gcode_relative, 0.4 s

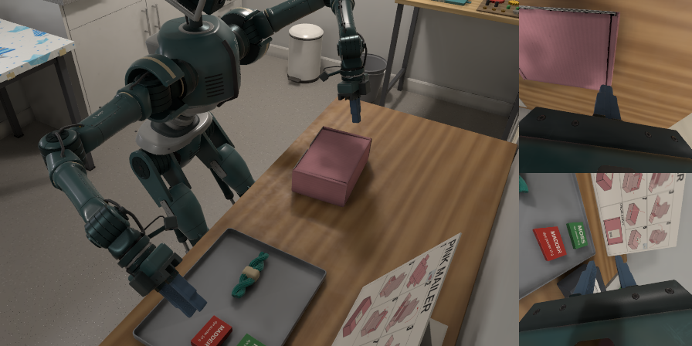R 510 -653 969, 81 5 -58, 58 3 82, 35. L 497 137 937, 27 -12 -96, 8 99 -10, 0. Base. Camera 877 -1018 1682, -41 66 -63, 85 53 0

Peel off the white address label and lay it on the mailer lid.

M100 (base) -37.9 -46.2 0.0
